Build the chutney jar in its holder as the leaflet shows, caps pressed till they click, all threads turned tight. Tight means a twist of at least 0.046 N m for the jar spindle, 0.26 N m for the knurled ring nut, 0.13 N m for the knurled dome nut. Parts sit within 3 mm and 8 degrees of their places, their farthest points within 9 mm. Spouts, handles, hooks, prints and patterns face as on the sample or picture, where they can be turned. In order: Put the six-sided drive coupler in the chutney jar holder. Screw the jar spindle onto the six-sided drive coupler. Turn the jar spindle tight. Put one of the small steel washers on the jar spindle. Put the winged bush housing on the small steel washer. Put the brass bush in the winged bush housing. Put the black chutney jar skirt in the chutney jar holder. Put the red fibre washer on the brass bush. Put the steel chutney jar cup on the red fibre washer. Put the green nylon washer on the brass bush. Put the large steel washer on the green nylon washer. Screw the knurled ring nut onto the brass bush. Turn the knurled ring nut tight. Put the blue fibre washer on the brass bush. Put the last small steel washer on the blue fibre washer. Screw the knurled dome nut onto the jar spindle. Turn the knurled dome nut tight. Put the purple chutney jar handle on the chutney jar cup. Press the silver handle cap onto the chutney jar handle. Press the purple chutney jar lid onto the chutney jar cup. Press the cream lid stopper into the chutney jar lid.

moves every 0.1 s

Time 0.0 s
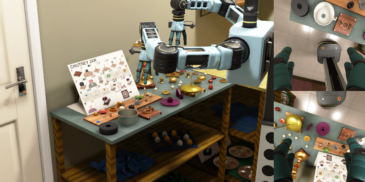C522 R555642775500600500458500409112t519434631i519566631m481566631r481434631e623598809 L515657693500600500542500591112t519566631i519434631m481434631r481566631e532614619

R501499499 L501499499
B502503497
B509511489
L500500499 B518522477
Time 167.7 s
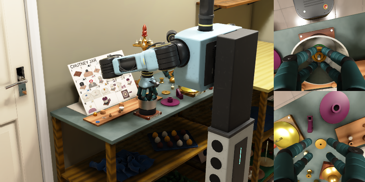C522 R549692798500600500410500457030t518477631i519523631m481523631r481477631e625642789 L515705735500600499419500441008t519511632i519488632m481490631r481510631e475639670

Lt500499499i500507499m500505500r500495500
Li500502499m500505500r500495500
Lt500493497i500509496m500505497r500495497
L500501499t500489496i500515493m500510494r500490494
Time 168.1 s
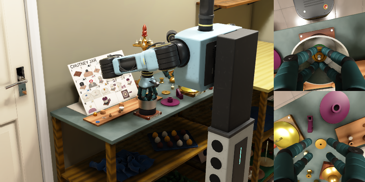C522 R549692798500600500410500457030t518477631i519523631m481523631r481477631e625642789 L515705735500600499419500441007t519511631i519488632m481493631r481506631e475639670

Lt500486495i500519491m500515492r500486492
L500501499501502500500m500514493
L501501500501512500500
L501501500501526500500
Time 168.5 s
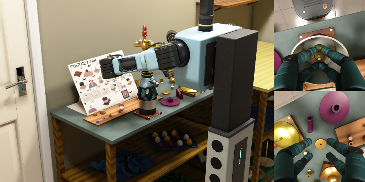C522 R549692798500600500410500457030t518477631i519523631m481523631r481477631e625642789 L515705735500600500416500446006t519510632i519488632m481494630r481506630e475639670

L501501500500546501500e500490506
L502501500500563501500
L502501500500574501500
L502501500500580500500
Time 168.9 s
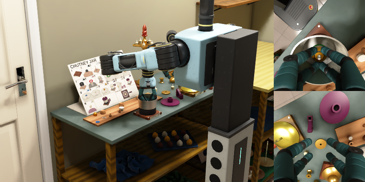C522 R549692798500600500410500457030t518477631i519523631m481523631r481477631e625642789 L515705735499600499400499508006t520510632i519488632m481494630r481506630e475636671

L502501499500582500500
L502501499500582500500
L502501498500582500500
L502501498500582500500
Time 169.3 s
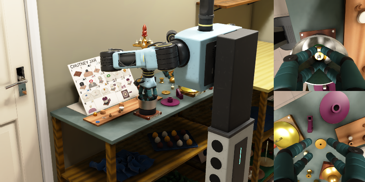C522 R549692798500600500410500457030t518477631i519523631m481523631r481477631e625642789 L515705735499600499444500583006t520510632i519488632m481495630r481506630e475632673

L501501497500582500500
L501501497500582500500
L501501497500582500500e499488502
L500501497500582500500
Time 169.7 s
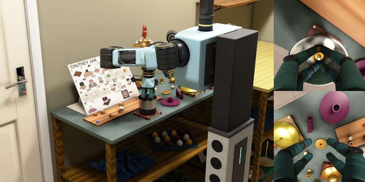C522 R549692798500600500410500457030t518477631i519523631m481523631r481477631e625642789 L516705734499600500529500596006t520510632i519488632m481494630r481506630e475629673

L500501497500582500500
L499501497500582500500
L499501497500582500500
L499501498500582500500
